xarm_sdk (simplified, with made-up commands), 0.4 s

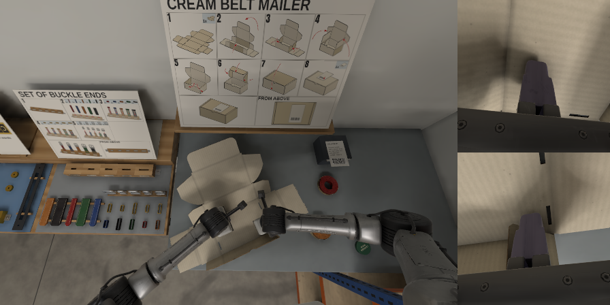R 228 -152 40, 0 0 -100, 27 -96 0, 0. L 261 0 18, 5 -19 -98, -96 -26 0, 0. Base. Head -8 69. Camera 215 -8 888, 36 -5 -93, -14 -99 0
right.set_servo_cartesian([228.4, -152.2, 40.4, 179.9, 0.0, 15.5])
right.set_gripper_position(0)
left.set_servo_cartesian([260.7, 0.0, 18.3, 179.9, -11.6, -74.6])
left.set_gripper_position(0)
base.move(0.0, 0.0, 0.0)
head.move(-8.0, 68.8)

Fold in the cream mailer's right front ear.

right.set_servo_cartesian([207.1, -135.9, 27.9, 179.9, 0.1, 15.5])
left.set_servo_cartesian([260.5, 0.1, 11.6, 180.0, -11.9, -74.6])
base.move(0.0, 0.1, 0.0)
